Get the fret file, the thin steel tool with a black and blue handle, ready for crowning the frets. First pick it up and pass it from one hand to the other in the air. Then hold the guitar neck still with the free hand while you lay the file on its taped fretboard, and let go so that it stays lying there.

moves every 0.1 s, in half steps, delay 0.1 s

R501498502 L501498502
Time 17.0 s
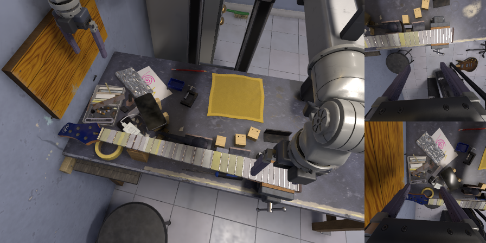C561 R426623377500600500597500478080e442560397 L549623280500600500597500478080e554560304

R508498489499504498500 L501498506502496504500
R518498472499512494494 L500498518503488507496
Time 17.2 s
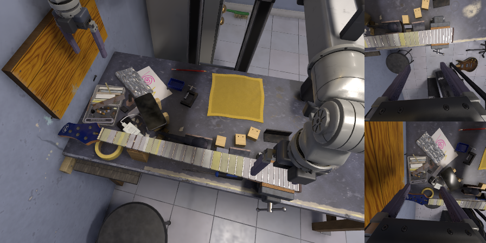C561 R427623376501600500597499476080e442560396 L548623280499600501598501479076e554560304

R532496445499522487500 L500496533507478514500
R542496425499532483490 L497494546511470519497
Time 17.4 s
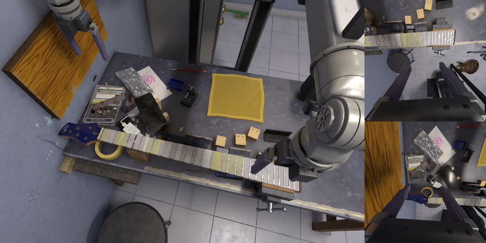C561 R430623370506600499595494468080e442560392 L548623284493600503599507488073e557560306

R557494409499538478500 L497492554514462524500
R569492397500544476490 L495488560516458525497
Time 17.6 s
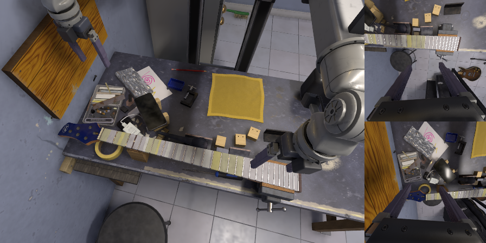C561 R434623363511599498590490459070e442560385 L548622288487599506599513497073e561560309

R578488393503546474500 L493482565520454528500
R582486393509546472495 L490478564523456529497
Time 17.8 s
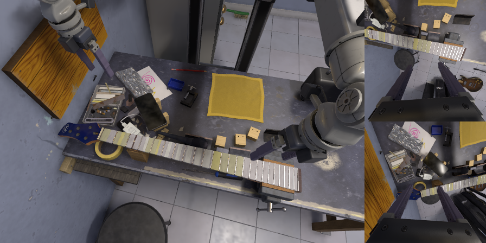C561 R443622350521598497579481442062e443560376 L547621295474596510595524518067e565560313

R586482396511544471500 L492474563524456528500
R588480401513542472496 L491470562524458527497
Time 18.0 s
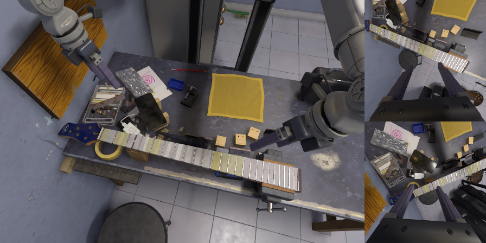C561 R450621342528596497571478433061e445560366 L546619300466593512591529530067e571560317

R593478406516542473500 L490466560525460526500
R594476409520540473495 L490464560528462527496
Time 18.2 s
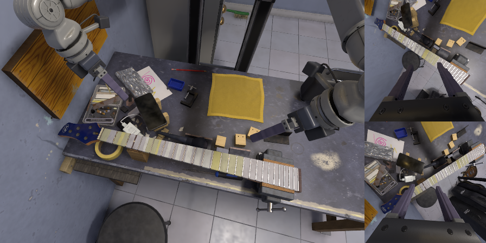C561 R459619332536593498558476422057e447560356 L545616306456589514583534545064e575560322

R595474411523540474500 L491460557528462527500
R599472414526538475496 L491456557530464526497
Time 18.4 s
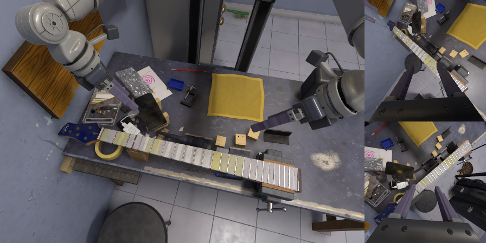C561 R468617323544590500545478413052e451560347 L544612311446583516573536558060e580560327

R601470419528536476500 L492452554530466526500
R605466422533534476496 L494450554532468525497
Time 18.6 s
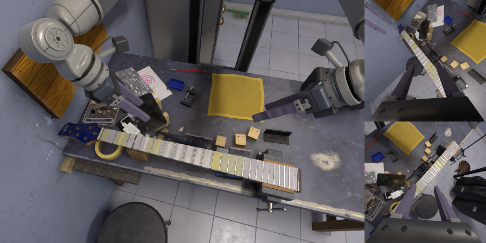C561 R481614313553585503529485405044e455560337 L543607318435574517559535573054e584560331

R605466427534532478500 L494448554532470525500
R606464430536530479495 L496444553532472525497
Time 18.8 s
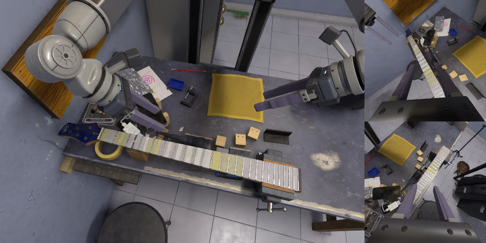C561 R489611308558581506521493402044e460560328 L543603322429569518551532580054e587560336

R608462434539528479500 L497442550532474525500
R612460437542528480496 L500440551534474526497
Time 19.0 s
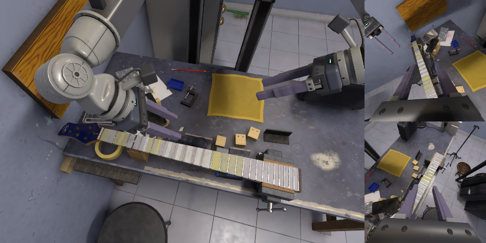C561 R502607299566574512509508401035e465560319 L542597328420558518538525589048e591560341

R613458440543524484500 L500438551534476526500
R611458445544522486497 L501436550534478526500
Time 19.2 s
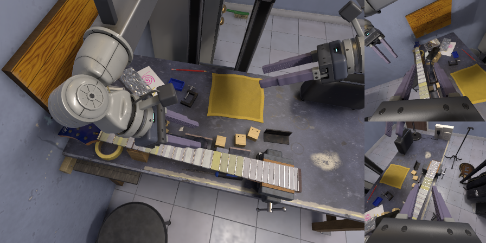C561 R513603294571569518502523403032e472560310 L542591333414549517529517594048e594560346

R603460452542518487500 L502438547533482524500
R593462458540516490500 L504444542530486521497
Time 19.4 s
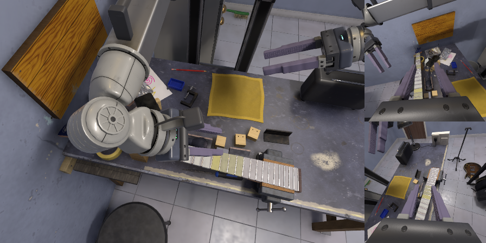C561 R521601290574564521498533406032e479560301 L543587336411542517523511597048e597560351

R574470470532512492500 L504456531524490518500
R552476480522508496500 L504466522515494513500
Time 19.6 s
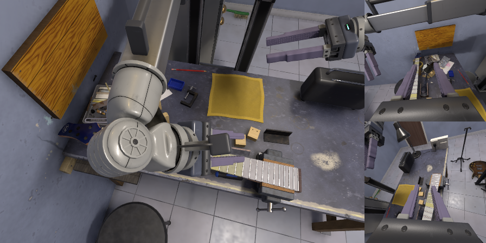C561 R529598286576560526495545411032e484560295 L543582339408535517519503598045e599560354

R529484491514504496500 L501478513508496507500
R512492497
